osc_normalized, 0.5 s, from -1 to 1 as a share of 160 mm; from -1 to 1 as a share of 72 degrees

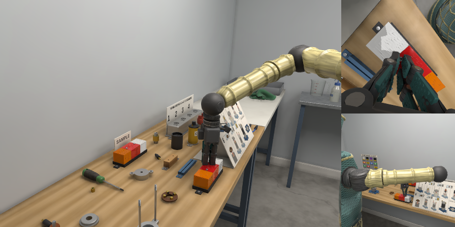R 599 -280 935, 0 0 -100, -52 85 0, 8. Camera 284 647 1435, 45 -84 -31, -88 -48 3

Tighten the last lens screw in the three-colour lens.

[-0.002, -0.080, 0.000, 0.003, -0.003, -0.789, 0.90]
